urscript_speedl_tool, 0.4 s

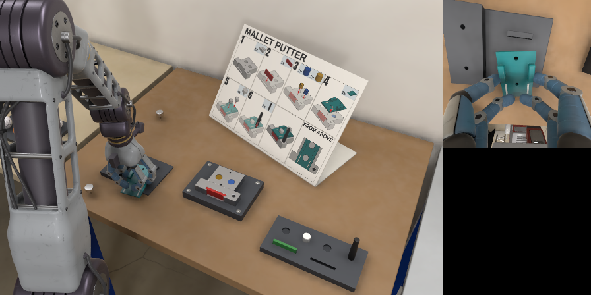R -238 813 777, 5 100 3, 93 -4 -36, 50, tips 18 -33 146, 18 33 146, -18 11 141, -18 -12 141. Base. Camera 842, -1 67 74, 100 1 0

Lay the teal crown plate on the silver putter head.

speedl(in_tool([0.026, 0.076, -0.119, 0.00, -0.15, 0.07]), a=5)
rq_move(183)
set_thumb([0.000, -0.005, 0.002])
set_index([0.000, 0.005, 0.002])
set_middle([0.000, 0.010, 0.005])
set_ring([0.000, -0.010, 0.005])
set_base([0.000, 0.000, 0.000])
